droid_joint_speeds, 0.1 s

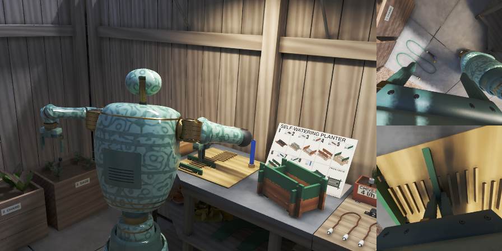R joints 81 49 -79 115 112 -112 35, 458 -213 35, 0 -1 -100, 91 -41 0, 12. L joints 91 19 90 122 54 123 -3, 174 574 101, 0 0 -100, 0 -100 0, 110. Torso joints 245. Base. Camera -1385 -631 813, 92 25 -29, 27 -96 3

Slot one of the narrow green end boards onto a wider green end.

[0.00, 0.00, 0.00, 0.00, 0.00, 0.00, 0.00, 1.00, 0.00, 0.00, 0.00, 0.00, 0.00, 0.00, 0.00, 0.00, 0.000, 0.000, 0.000, 0.00]
